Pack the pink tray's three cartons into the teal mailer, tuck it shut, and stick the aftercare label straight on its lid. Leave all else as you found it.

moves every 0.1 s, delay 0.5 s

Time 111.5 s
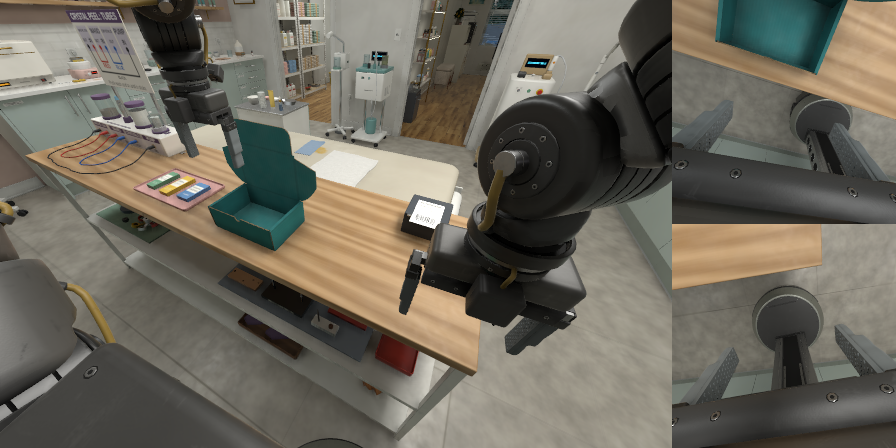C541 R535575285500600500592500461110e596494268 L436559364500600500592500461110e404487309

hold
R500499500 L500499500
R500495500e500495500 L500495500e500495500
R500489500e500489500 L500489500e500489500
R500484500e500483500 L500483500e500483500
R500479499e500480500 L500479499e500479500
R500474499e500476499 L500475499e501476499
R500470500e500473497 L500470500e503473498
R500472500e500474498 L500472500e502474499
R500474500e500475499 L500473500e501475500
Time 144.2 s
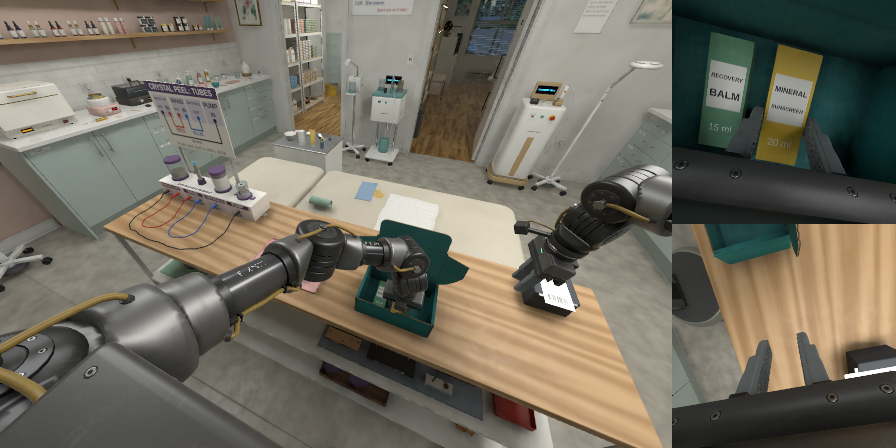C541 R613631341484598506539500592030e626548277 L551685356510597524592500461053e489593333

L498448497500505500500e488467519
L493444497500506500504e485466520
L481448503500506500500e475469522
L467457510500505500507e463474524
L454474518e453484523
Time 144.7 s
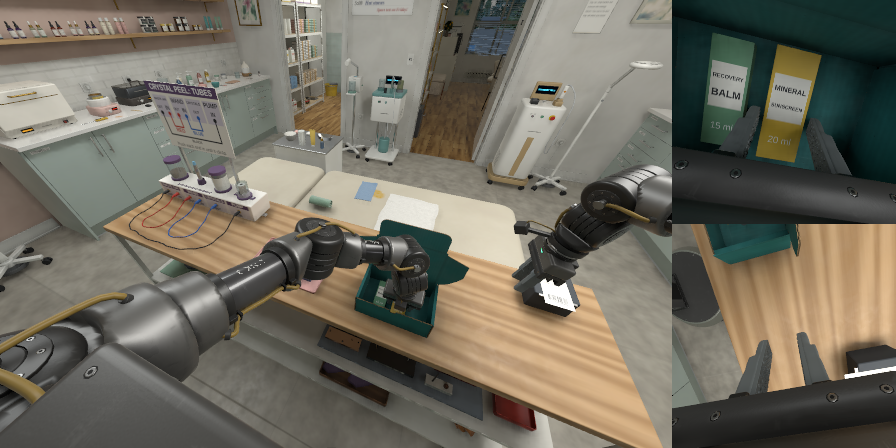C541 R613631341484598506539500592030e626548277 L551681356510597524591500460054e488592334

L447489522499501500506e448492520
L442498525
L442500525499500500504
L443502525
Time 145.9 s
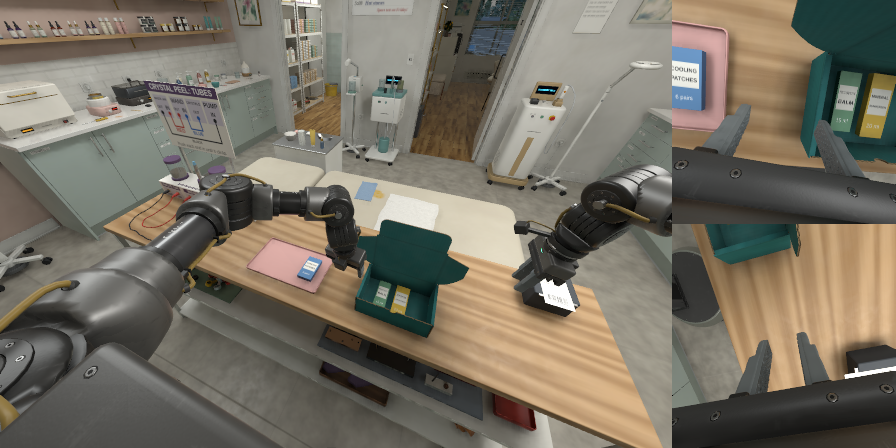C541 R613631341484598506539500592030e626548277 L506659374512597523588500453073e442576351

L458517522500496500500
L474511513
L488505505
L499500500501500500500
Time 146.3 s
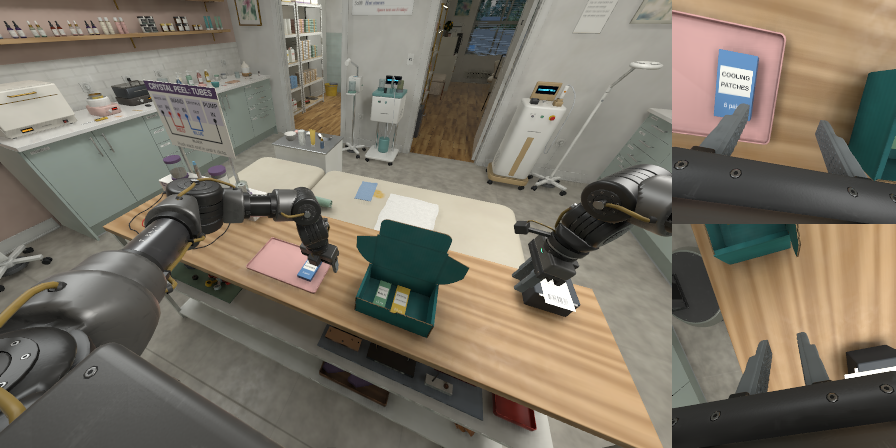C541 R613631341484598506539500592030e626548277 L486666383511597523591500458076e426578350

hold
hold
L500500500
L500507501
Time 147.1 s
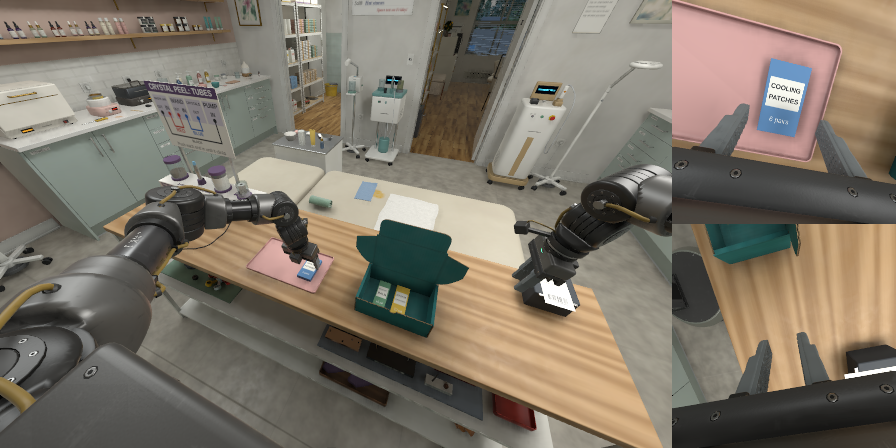C541 R613631341484598506539500592030e626548277 L472672390510597524592500462076e415581347

hold
L500504500
hold
L500500500500500500476
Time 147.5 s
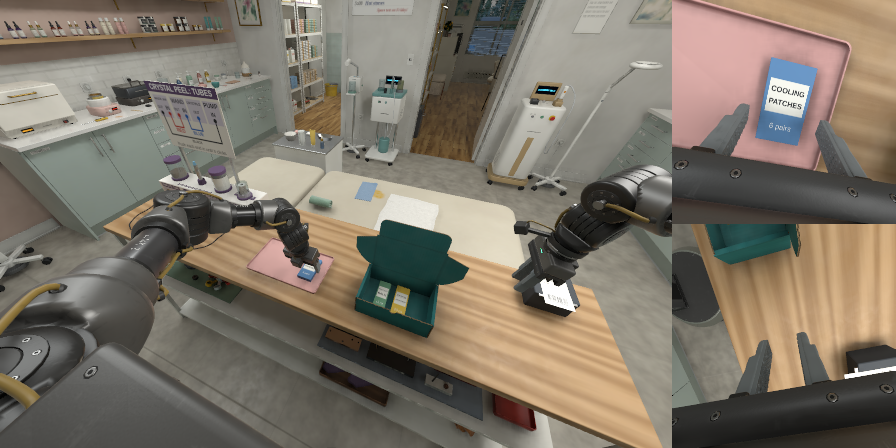C541 R613631341484598506539500592030e626548277 L472679391510597524592500462076e418583347

hold
L500500500
hold
hold
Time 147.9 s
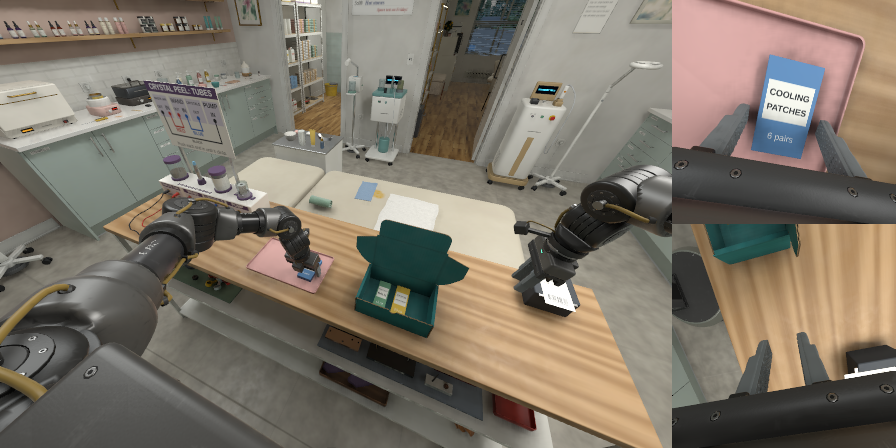C541 R613631341484598506539500592030e626548277 L472685391510597524592500462076e420587346

hold
hold
hold
L500485500
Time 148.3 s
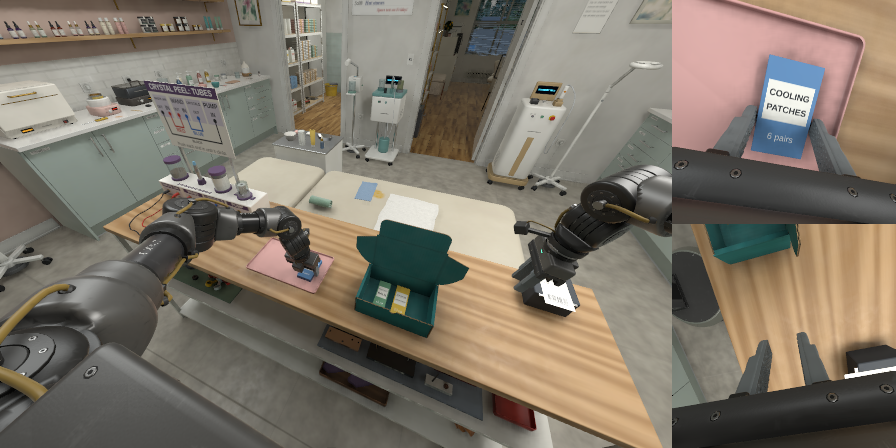C541 R613631341484598506539500592030e626548277 L472685391510597524592500462055e420587346

L501470499
L507454497500501500500
L515452491500502500500e499473507
L529460484500503500500e510478508
L541473477500504500500e521486508
L549483473499505500500
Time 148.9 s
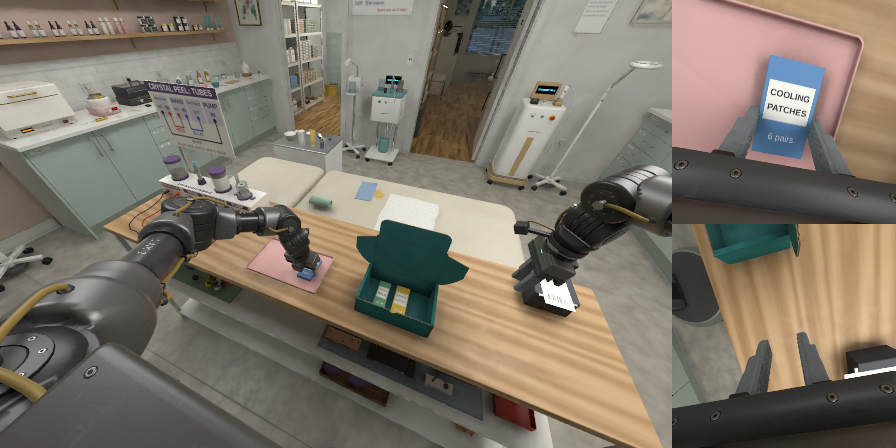C541 R613631341484598506539500592030e626548276 L472682391510597524592500462055e419587346

L551486473500505500500
L552489472500504500500
L551492473
L552494473
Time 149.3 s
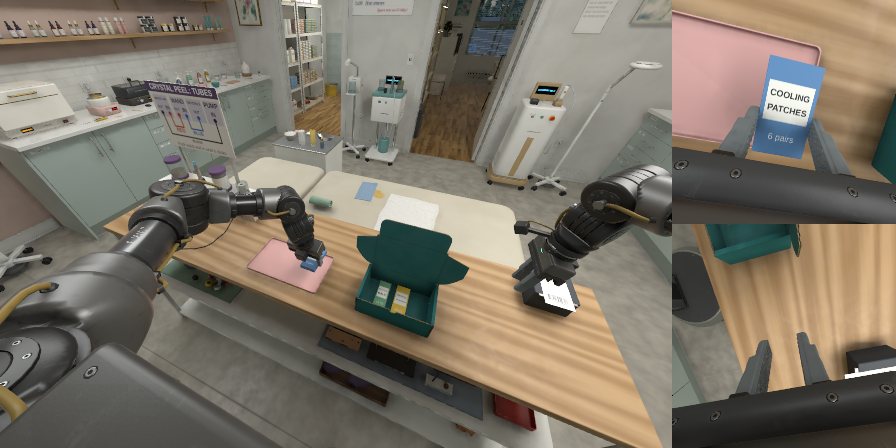C541 R614631341484598506539500592030e626548277 L479666387511596524591500459055e419577348

L552496475e551499500
L554499476499498500500
L554501477500497500500
L554502477500496500500
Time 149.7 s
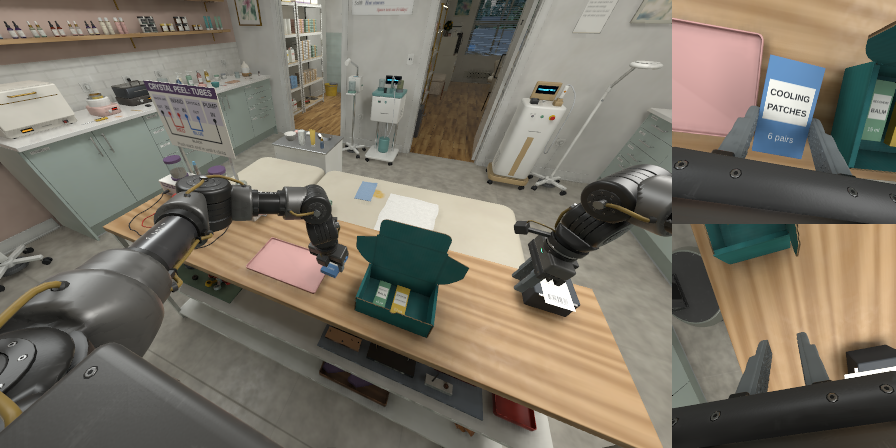C541 R613631341484598506539500592030e626548277 L498661377512596523589500454055e431576351

L553502477500496500500
L549501479500496500500
L543501481500497500500
L527501488e530498489
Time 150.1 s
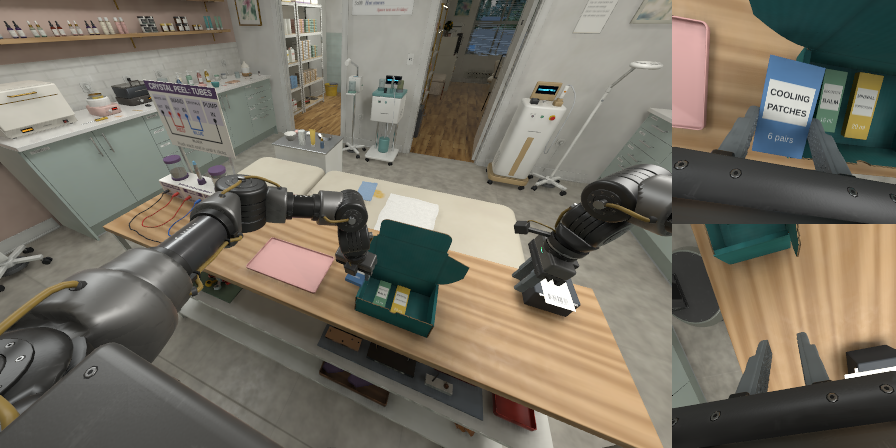C541 R613631341484598506539500592030e626548277 L518660368512597523589500455055e450576351

L512500494
hold
hold
L499500501
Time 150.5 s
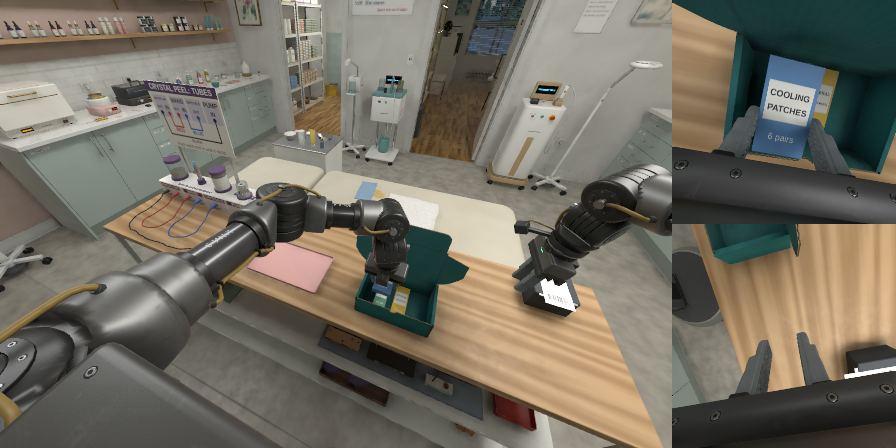C541 R613631341484598506539500592030e626548277 L538660360510597523592500460055e470578346

L500509501
L501524502
L501537502
L501542503
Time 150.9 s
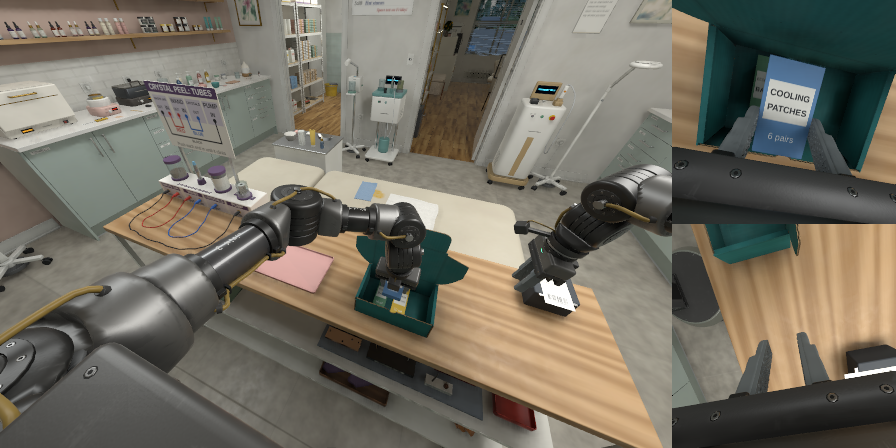C541 R613631341484598506539500592030e626548277 L543661358510597523592500461055e478578343

L501537503
L500529502
L501517501501500500510
hold
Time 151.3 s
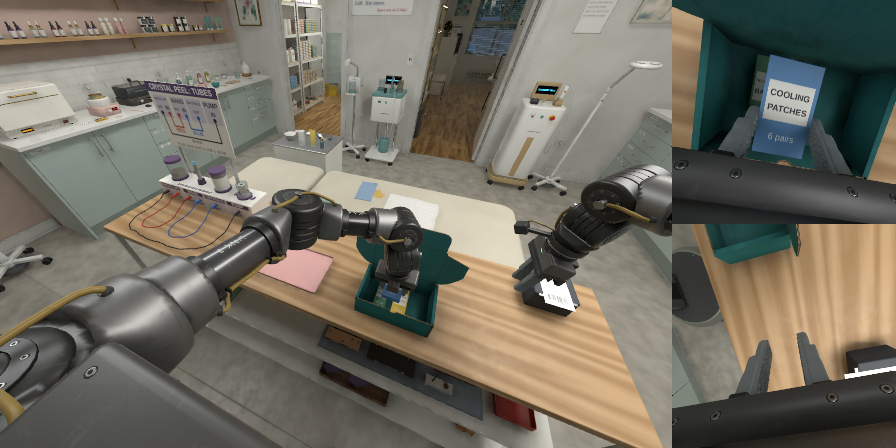C541 R613631341484598506539500592030e625548277 L543666359510597523592500461055e478580343

hold
L499500500
hold
hold
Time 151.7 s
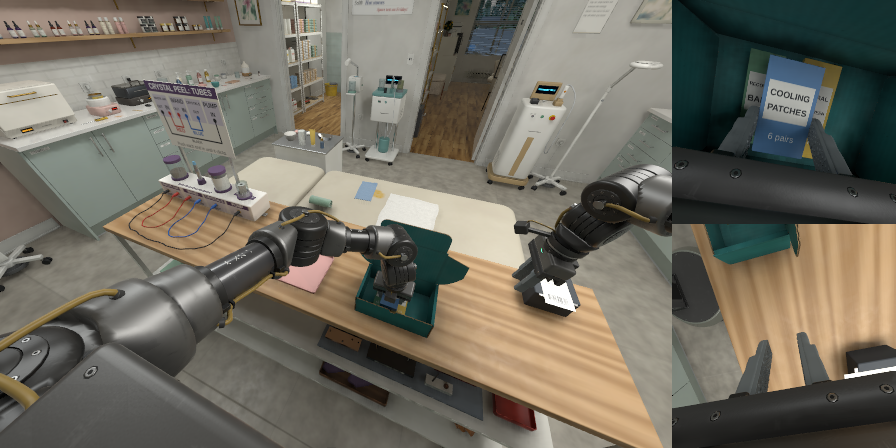C541 R613631341484598506539500592030e626548276 L543679359510597523592500461055e480589339

hold
hold
L500483498500502500500
L499466496500504500500e493478511
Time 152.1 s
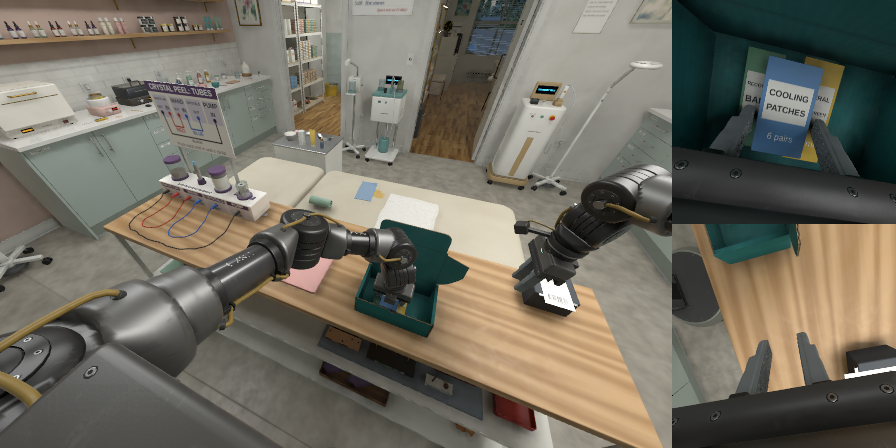C541 R613631341484598506539500592030e626548277 L543680360510597524592500461065e480590339

L496449497500507500500e487467516
L490444499499511500491e483463518
L480445506499517501500
L469451513499523502482e461462521
L459459520499528502500e451465520
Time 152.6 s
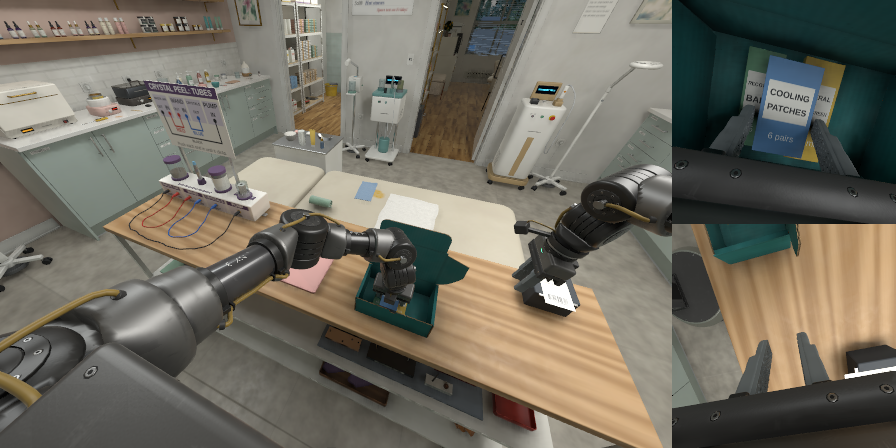C541 R613631341484598506539500592030e626548277 L543679359510597524592500460065e480589339

L454467523499530502490e446469516
L452471525499532502500e444474512
L454472526499533502495e450474508
L462476527499533502500
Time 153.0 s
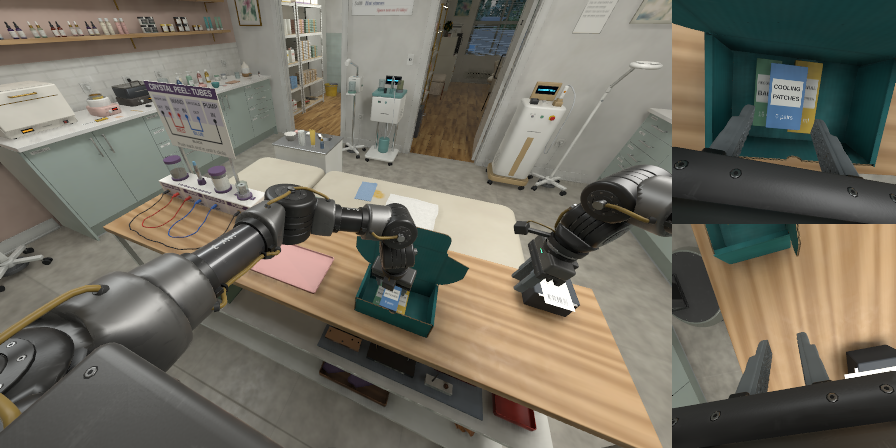C541 R613631341484598506539500592030e625548277 L540660359513597522585500448061e473577346

R499500502 L471479529499532502500
R493501513 L482484530499533503500
R484503526 L490487531499533503500
R475504537 L497491532499533502500
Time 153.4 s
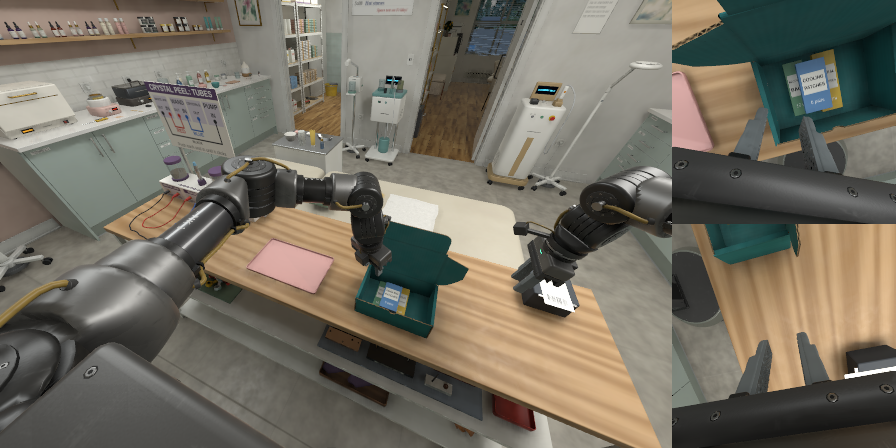C541 R613632341484598506539500592030e626549277 L524647367518597515560502420037e453566352

R470505539 L501494533500532502497
R468505532 L503495532500532502497
R471504521 L504495529500530502497
R483503509501501499500 L504495519500521501500
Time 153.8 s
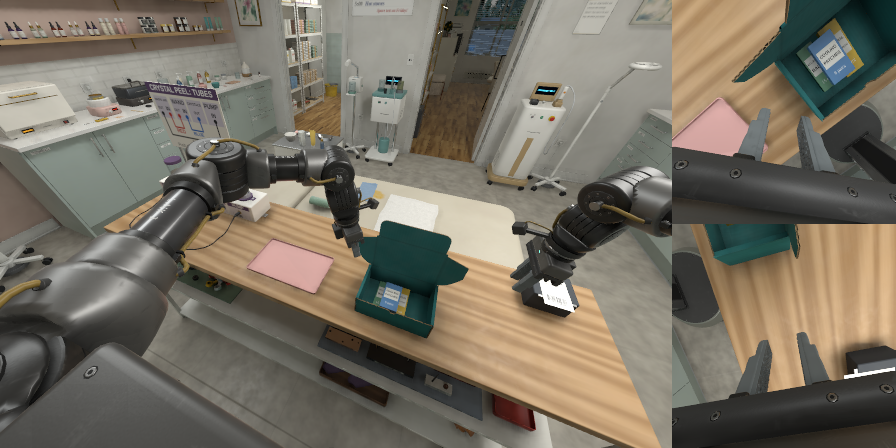C541 R613632343484598506539500592030e624549278 L512639378520598506521501402032e443558353

R494501502 L504496508
R500500500
hold
hold
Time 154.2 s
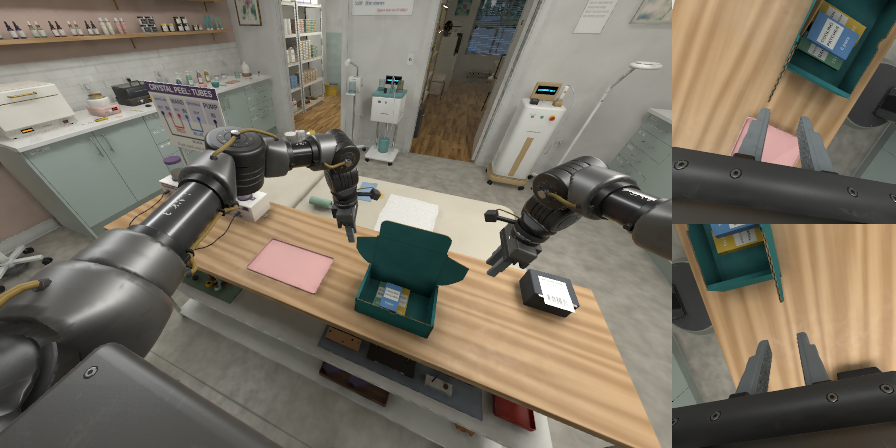C541 R602634355483598506538501592030e607552290 L512636389518598496478500402029e455553351

hold
L500500500
hold
hold
